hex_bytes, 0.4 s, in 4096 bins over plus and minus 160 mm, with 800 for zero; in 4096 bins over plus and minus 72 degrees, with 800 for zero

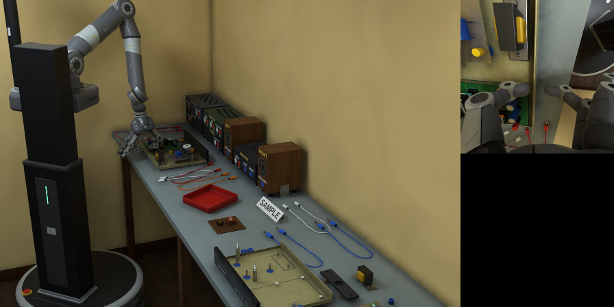R -406 1016 2681, 9 100 3, -92 10 -38, 26, tips 0 -26 158, 30 122 160, 0 23 160, -30 123 159. Base. Camera 1860, 0 36 93, 100 0 0

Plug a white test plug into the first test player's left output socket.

8047EE8C37FD8007FBD49800800800800800800800800800800800800800800800
